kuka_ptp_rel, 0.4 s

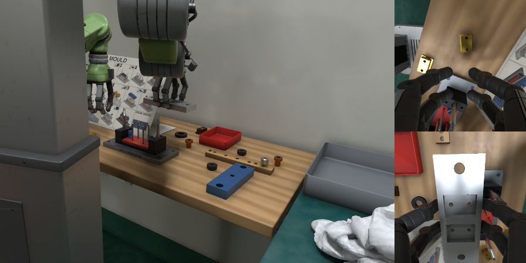R joints -12 -41 90 63 122 145 -26, 411 -129 163, 0 0 -100, -94 35 0, 51, tips 19 -33 146, 18 34 146, -18 34 147, -18 -33 146. L joints -16 -32 65 80 62 -150 -100, 397 108 118, 0 0 -100, 100 4 0, 21, tips 18 19 146, 18 -19 147, -18 -18 147, -18 19 146. Torso joints 761. Base. Camera -512 -383 388, 93 16 -32, 19 -98 7

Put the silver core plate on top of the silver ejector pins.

R: PTP_REL {A1 -13.09, A2 -2.98, A3 -0.39, A4 5.24, A5 -3.46, A6 4.25, A7 9.63}
R: GRIP(36.2)
L: PTP_REL {A1 7.59, A2 5.20, A3 -12.76, A4 1.94, A5 -8.52, A6 11.18, A7 -11.75}
L: GRIP(21.6)
